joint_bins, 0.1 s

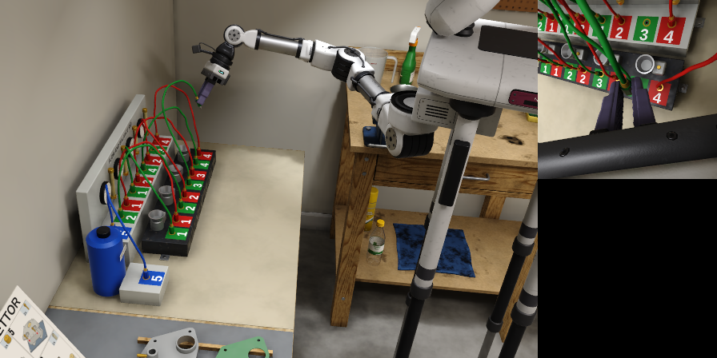R joints 54 99 -85 70 123 -72 -20, 892 -80 249, 29 52 -81, 61 -75 -26, 12. Torso joints 655. Base. Camera 166 1473 1087, 25 -80 -55, -94 -33 5

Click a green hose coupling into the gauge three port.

127 124 124 135 116 148 132 0 128 128 128 128
